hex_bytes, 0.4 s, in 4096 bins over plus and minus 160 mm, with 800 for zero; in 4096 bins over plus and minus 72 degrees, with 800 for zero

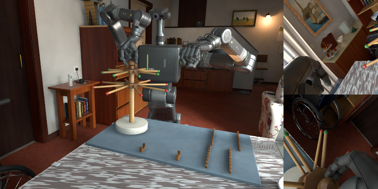R -52 95 1056, 26 97 -5, -95 26 14, 31, tips 14 24 124, 24 70 126, 6 70 125, -10 43 56, -22 42 51. L 195 93 881, -37 91 -21, 79 42 44, 7, tips 17 -31 106, 18 -63 108, 7 -43 74, -10 -40 66, -21 -39 60. Base. Camera 476, 0 24 97, 100 -1 0

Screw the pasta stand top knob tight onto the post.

7F27FC7FF7FC8709C4D5081A7FE80D8008008007FA810801800800800800800800800800800800800800EE6800800800800800800800800800800800800800800800800800800
